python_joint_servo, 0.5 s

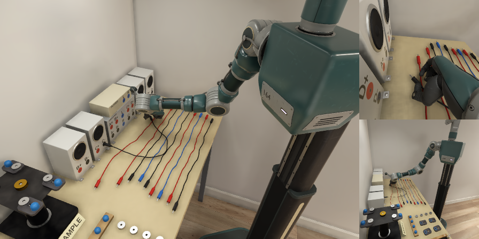R joints 3 25 17 71 -19 -92 138, 338 -578 20, 19 -35 -92, -88 -48 0, 10, tips 17 29 106, 17 65 108, 6 44 74, -10 40 66, -21 39 59. Torso joints 876. Base. Camera 475 440 776, -22 -77 -60, -97 25 4
arm.servo_j([0.058, 0.436, 0.296, 1.243, -0.340, -1.603, 2.413])
arm.gripper.move(0.010)
arm.move_thumb(0.017, 0.029, 0.106)
arm.move_index(0.017, 0.065, 0.108)
arm.move_middle(0.006, 0.044, 0.074)
arm.move_ring(-0.010, 0.040, 0.066)
arm.move_little(-0.021, 0.039, 0.059)
torso.move(0.876)
base.move(0.000, 0.000, 0.000)

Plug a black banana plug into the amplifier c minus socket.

arm.servo_j([0.091, 0.425, 0.287, 1.163, -0.356, -1.564, 2.446])
arm.gripper.move(0.011)
